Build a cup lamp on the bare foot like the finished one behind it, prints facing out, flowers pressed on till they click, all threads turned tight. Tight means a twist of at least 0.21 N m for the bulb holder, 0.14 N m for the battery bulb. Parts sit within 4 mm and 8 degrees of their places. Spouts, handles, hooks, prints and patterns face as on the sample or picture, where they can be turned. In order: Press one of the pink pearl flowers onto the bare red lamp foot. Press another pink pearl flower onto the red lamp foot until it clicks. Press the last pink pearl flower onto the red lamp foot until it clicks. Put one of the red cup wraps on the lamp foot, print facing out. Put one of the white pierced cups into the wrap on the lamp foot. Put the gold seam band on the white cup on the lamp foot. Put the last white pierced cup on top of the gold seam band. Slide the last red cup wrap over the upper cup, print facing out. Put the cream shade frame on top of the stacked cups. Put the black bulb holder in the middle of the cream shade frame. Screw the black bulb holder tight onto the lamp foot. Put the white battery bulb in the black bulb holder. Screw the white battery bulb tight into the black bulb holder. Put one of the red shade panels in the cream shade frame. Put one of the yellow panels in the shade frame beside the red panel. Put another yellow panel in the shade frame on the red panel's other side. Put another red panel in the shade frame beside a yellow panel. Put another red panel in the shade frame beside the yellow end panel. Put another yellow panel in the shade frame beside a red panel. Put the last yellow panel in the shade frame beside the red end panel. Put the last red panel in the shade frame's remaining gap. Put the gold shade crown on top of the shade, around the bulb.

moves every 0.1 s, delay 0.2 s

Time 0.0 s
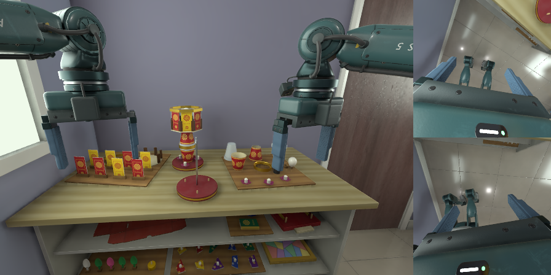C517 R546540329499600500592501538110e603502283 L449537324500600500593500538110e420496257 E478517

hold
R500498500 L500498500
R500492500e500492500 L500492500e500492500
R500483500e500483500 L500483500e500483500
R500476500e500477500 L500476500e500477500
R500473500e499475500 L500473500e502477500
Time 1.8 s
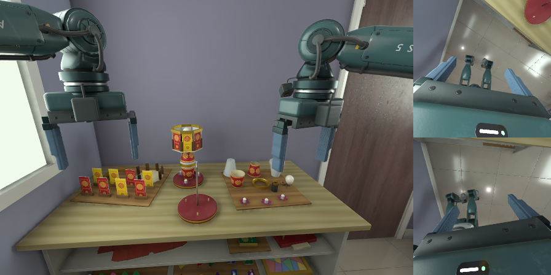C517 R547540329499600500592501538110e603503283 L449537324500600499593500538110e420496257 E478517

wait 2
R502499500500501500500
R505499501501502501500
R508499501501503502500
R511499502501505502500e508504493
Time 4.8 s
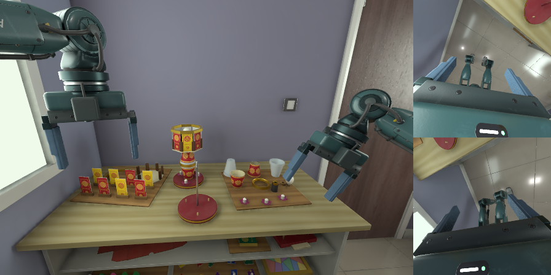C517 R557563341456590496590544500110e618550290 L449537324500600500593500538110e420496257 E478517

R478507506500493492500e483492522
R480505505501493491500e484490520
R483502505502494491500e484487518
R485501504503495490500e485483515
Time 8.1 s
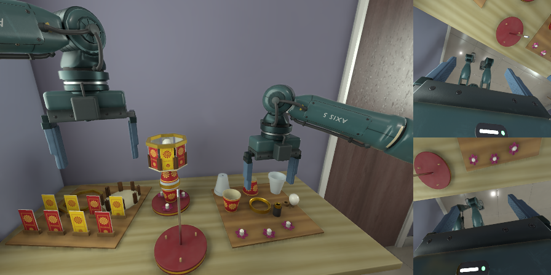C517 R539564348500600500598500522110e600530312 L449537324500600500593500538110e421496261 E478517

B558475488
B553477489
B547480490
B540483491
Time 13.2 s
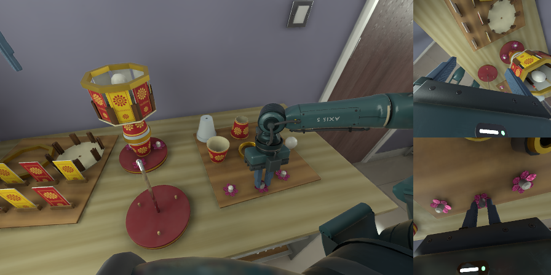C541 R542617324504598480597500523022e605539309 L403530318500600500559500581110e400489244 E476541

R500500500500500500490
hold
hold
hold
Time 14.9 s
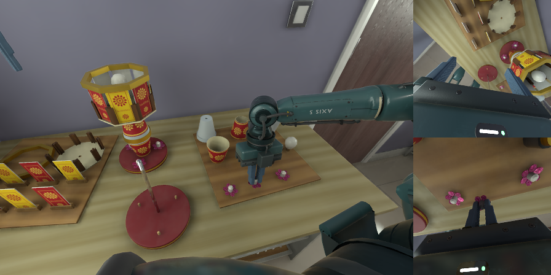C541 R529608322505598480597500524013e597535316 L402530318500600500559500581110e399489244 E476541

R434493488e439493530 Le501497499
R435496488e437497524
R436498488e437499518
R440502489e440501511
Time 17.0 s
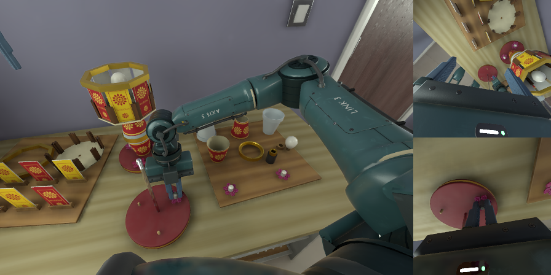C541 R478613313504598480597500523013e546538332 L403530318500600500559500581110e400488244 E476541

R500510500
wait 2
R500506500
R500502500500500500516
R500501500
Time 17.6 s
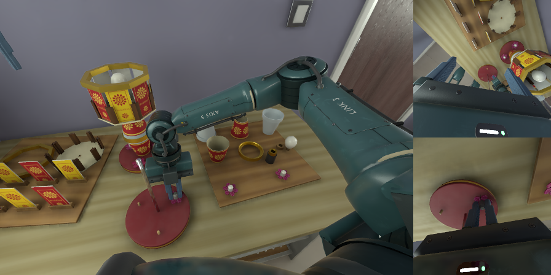C541 R477613313505598480597500523014e546538332 L402530318500600500559500581110e400488244 E476541

hold
hold
R498500499
R499493499
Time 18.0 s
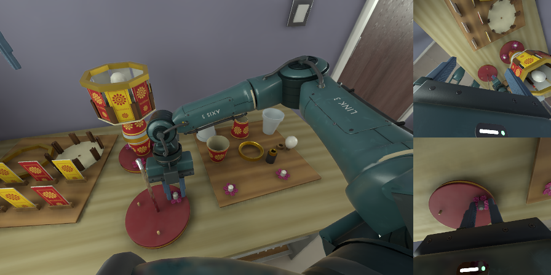C541 R478613313505598480597500523029e546538332 L403530318500600500559500581110e400488244 E476541

R500484499
R506477502502500500500
R515476503504500501508e518481499
R532481507509500502500e535479497
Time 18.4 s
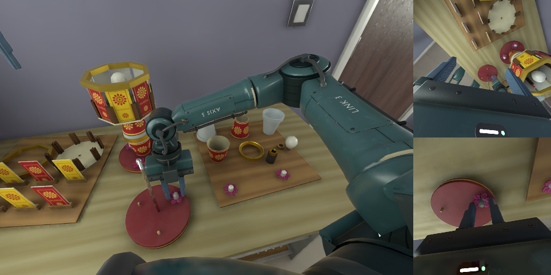C541 R478609313504598480597500523030e548535332 L403530318500600500559500581110e400488244 E476541

R547489510513500503500e552483494
R557497512516500504500e562489488
R559502513517500505500
R555507511516500504500
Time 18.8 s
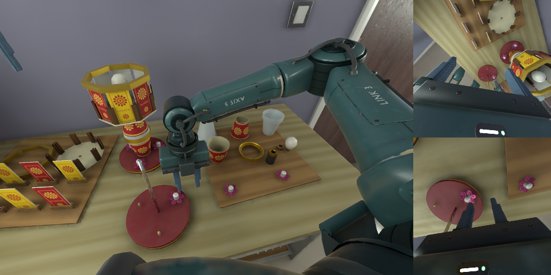C541 R493604316501600494597501523038e568529329 L403531318500600500559500581110e400489244 E476541

R548511509513500503500
R533514506508500501500
R519514504
R507508502
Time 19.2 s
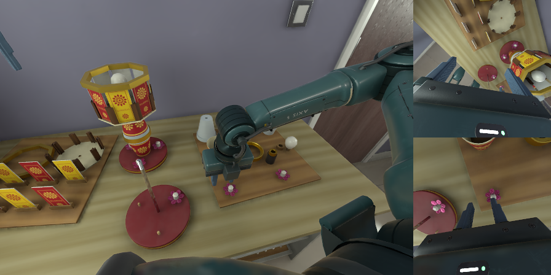C541 R514606320495599515597502524038e590531321 L403530318500600500559500581110e400488244 E476541

hold
hold
R500508500500500500484
R500516500
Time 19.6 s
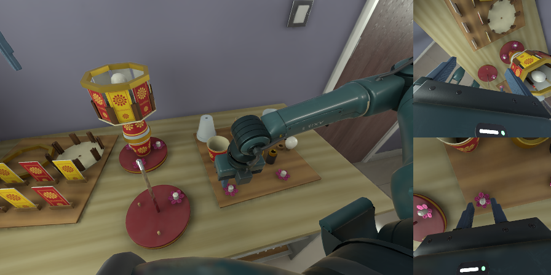C541 R517609321495598516597501524038e592533320 L403530318500600500559500581110e400488244 E476541

R500519499
R500516500500499499500
R500510500
hold
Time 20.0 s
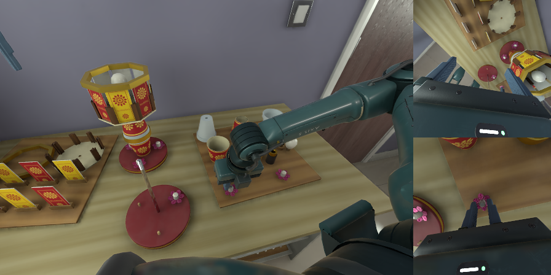C541 R517615321495599516597501524022e590535321 L403530318500600500559500581110e400488244 E476541

hold
R500500500500501500490
hold
R500500500500500500500
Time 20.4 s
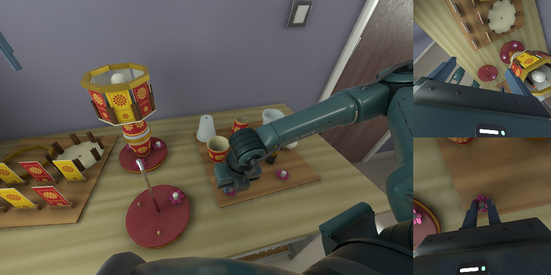C541 R518617321496599516597500524022e590536322 L403530318500600500559500581110e400488244 E476541

hold
hold
hold
hold
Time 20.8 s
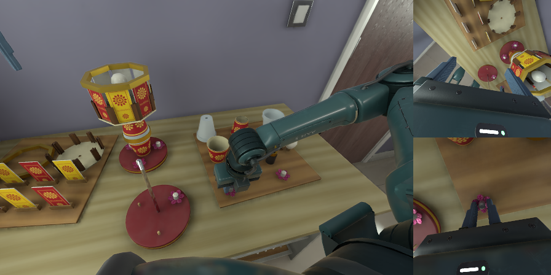C541 R518617321496599516597500524015e590536322 L403530318500600500559500581110e400488244 E476541

hold
R499492500
R497484499
R489481493500497500500e492489504
R479482485500493500500e478485511
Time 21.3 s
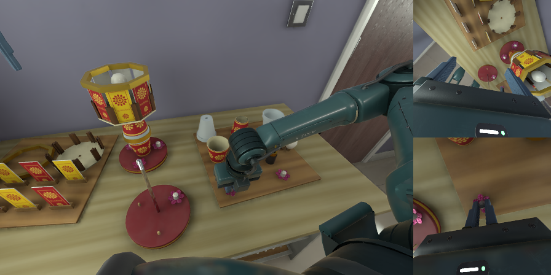C541 R517615321496599517597500524013e590535321 L403530318500600500559500581110e400488244 E476541

R465483476500489500500e462486518
R455486470500487500500e447489521
R451491467499485500500e438493518
R449492466499485500500
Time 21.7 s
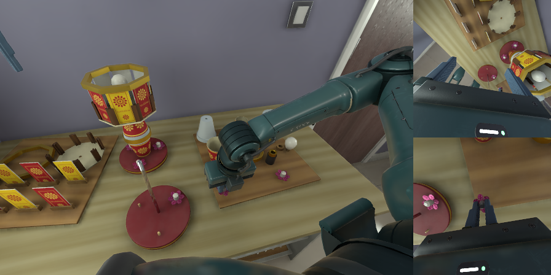C541 R507608314494599516594500535013e575530328 L403531318500600500559500581110e400489244 E476541

R449495466500485500500
R450498465500485500500
R455502469500486501500
R461505473499489501500
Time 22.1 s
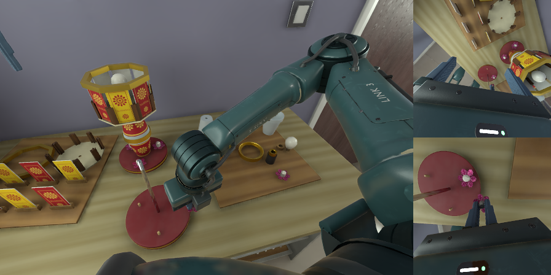C541 R483605298491599514583500556013e547528331 L403530318500600500559500581110e400488244 E476541

R473508482500494501500
R484509489
R494507496
R498503499
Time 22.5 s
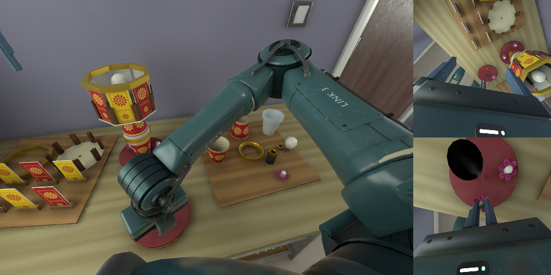C541 R472607289489599513576500565013e531531329 L403530318500600500559500581110e400488244 E476541

hold
hold
R501505500
R501510500
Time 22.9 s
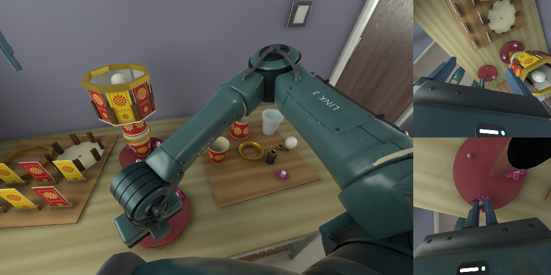C541 R471608289488598513576501565014e531532329 L403530318500600500559500581110e400489244 E476541

R501511500
R500510500500500500493
R500509500500500500493
R500509500500500500493
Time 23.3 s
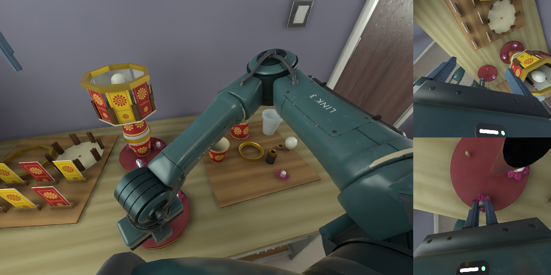C541 R471612289488599513576501565014e530534329 L403530318500600500559500581110e400488244 E476541

R500509500
R500510500
R500510500
hold
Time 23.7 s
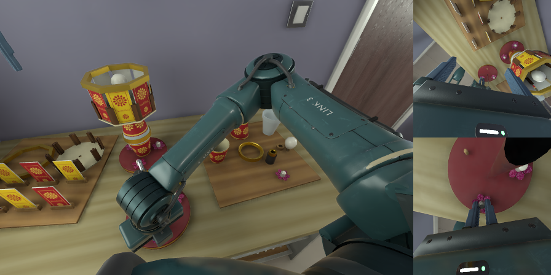C541 R470614289488598513576501565014e529536330 L403530318499600500559500581110e400489244 E476541

hold
hold
R500506500e499500500
R500502500499500499516
hold
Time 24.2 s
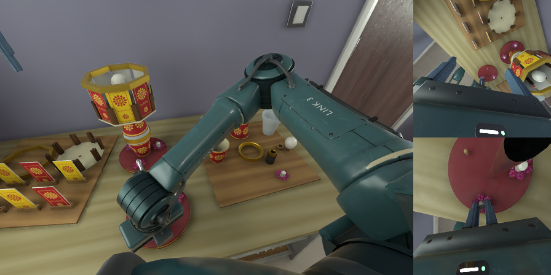C541 R471614289488598513576501565014e529535330 L402531318500600500559500581110e400489244 E476541

R500501500
hold
R501500500
R501494500
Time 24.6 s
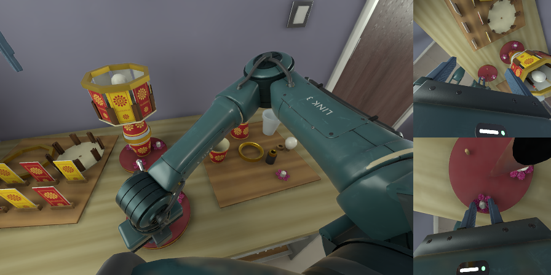C541 R471614289489599513576500565029e529535329 L403531318500600500559500581110e400489244 E476541

R502486501
R506480503
R513479506499502499508
R526483514497506498500
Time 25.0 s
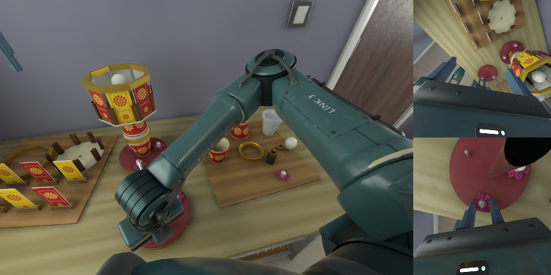C541 R471610289489599513576501564030e532532330 L403531318500600500559500581110e400489244 E476541

R539489520496510497500
R549494525495512497500
R553496526494513496500
R555498527494514496500e571499491
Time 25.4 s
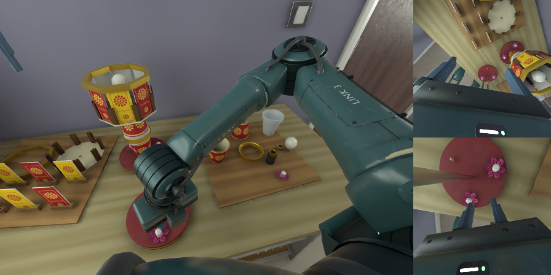C541 R484604295493599509583501556038e551529331 L403531318500600500559500581110e400489244 E476541

R555499527494514496500e569500484
R555500527494514497500e568504477
R555500527494514497500
R555501527493514497500
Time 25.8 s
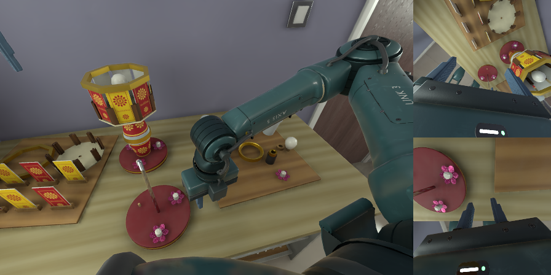C541 R506603307498600501592501539038e581529325 L403531318500600500559500581110e400489244 E476541

R554502527493514497500
R554503528494514498500
R555504528494514498500
R554505527493514499500
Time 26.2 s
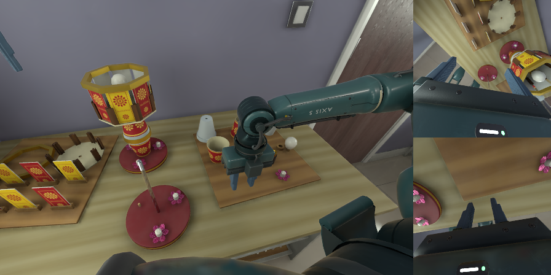C541 R529604318501600492598501520038e604534311 L403531318500600500559500581110e400489244 E476541

R553506526493514499500
R547507524494512499500
R540509521496509499500
R528510515498505499500
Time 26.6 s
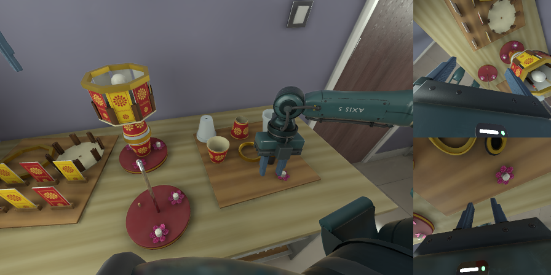C541 R553606331498598481600501498038e614539299 L403531318500600500559500581110e400489244 E476541

R518509509
R507505504
hold
hold
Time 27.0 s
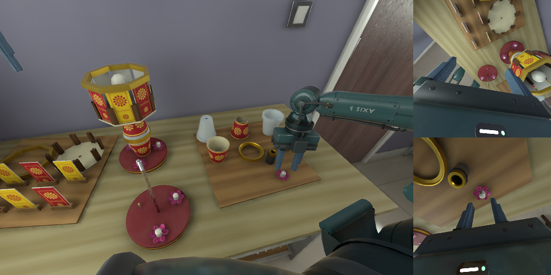C541 R561609335498598479600500493038e616540296 L403531318500600500559500581110e400489244 E476541

hold
hold
R499508500500501500484
R499515500
R499518500
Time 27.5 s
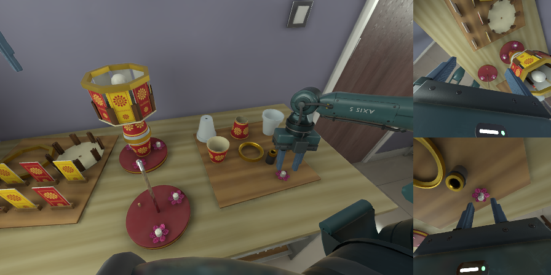C541 R561610335498598479600500493037e616540297 L403531318500600500559500581110e400489244 E476541

R500516501
R500511500
R500504500
hold
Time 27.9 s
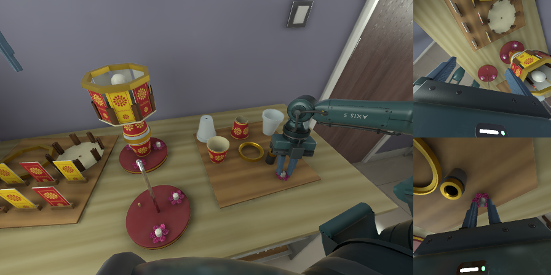C541 R561617335498598479600500492022e615540298 L403531318500600500559500581110e400489244 E476541

R500499500500500501490
hold
hold
hold
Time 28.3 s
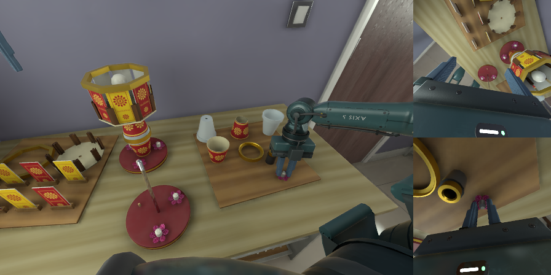C541 R561617335498598479600501492015e615540298 L403531318500600500559500581110e400489244 E476541

hold
hold
R500492500
R497482501
R486472503500498499500
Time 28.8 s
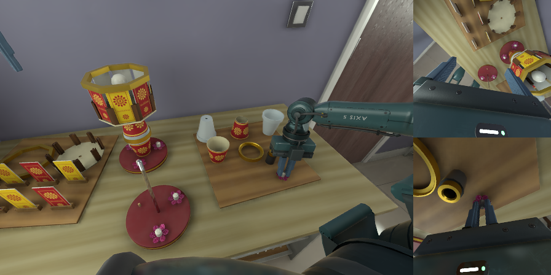C541 R561616335497598479600501492013e615540297 L403531318500600500559500581110e400489244 E476541

R473466504500495499500e488489516
R458465507500493500500e479483527
R449470507500493500500e469481535
R443474506500493500500e462480537
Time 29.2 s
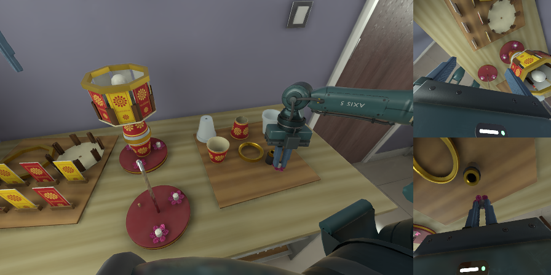C541 R551603337499598479600501498013e610537304 L403531318500600500559500581110e400489244 E476541

R440477504500493500500e459482535
R439481501500492500500e454484533
R439484498500492500500e452485529
R439487494500493501500e450489525
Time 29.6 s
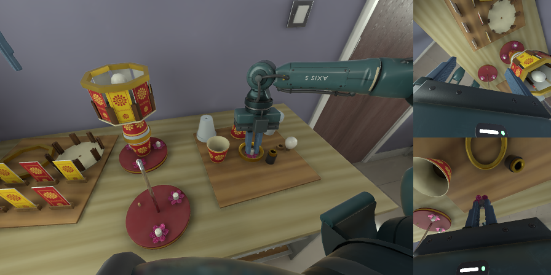C541 R526593338502598479600500509013e593528319 L403530318500600500559500581110e400489244 E476541

R437488490500493501500e448489521
R438491485500492501500e447491517
R439493481500492500500e445493513
R440497476500492500500e445495509
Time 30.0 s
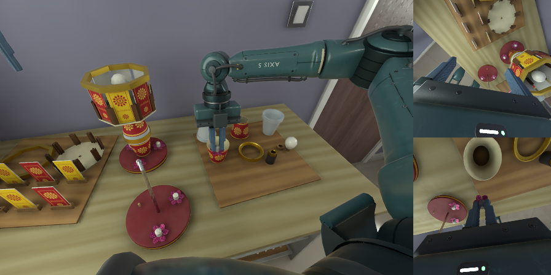C541 R500588334504598479598500520013e571524328 L403531318500600500559500581110e400488244 E476541

R443501474500493500500e445498505
R445506471500493501500e446502502
R446510468500492501500e446504498
R450518467500492501500
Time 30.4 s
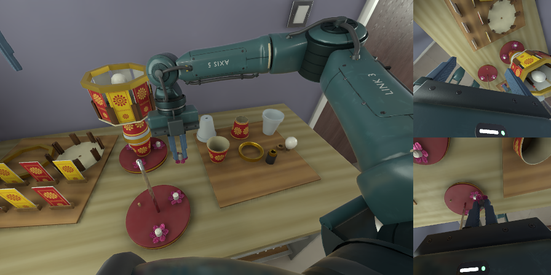C541 R476588323507598480595500531013e546523330 L403531318500600500559500581110e400488244 E476541

R454525468500493500500
R465533474500494501500
R476537481500495501500
R487533489
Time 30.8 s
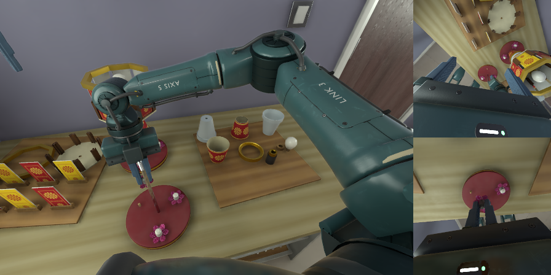C541 R457598310509598480591500541013e526529327 L403531318500600500559500581110e400489244 E476541

R493523495500498500500
R498511499
hold
R500500501
